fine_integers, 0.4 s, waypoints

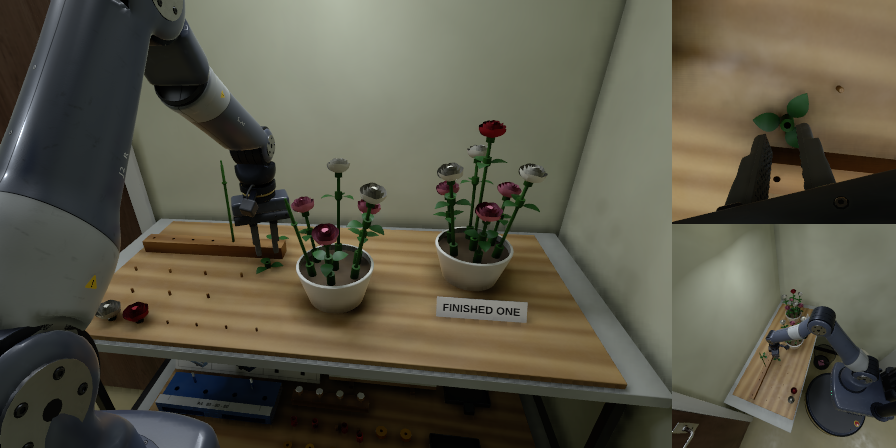R 561 -95 61, 0 1 -100, -26 97 1, 25. Base. Camera -108 -255 477, 88 1 -48, -1 -100 -4
56128,-9529,6072,-4146,31139,101,2467,0,0,0

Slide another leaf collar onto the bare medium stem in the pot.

55930,-9184,3349,-4146,31142,103,2467,-8,6,0
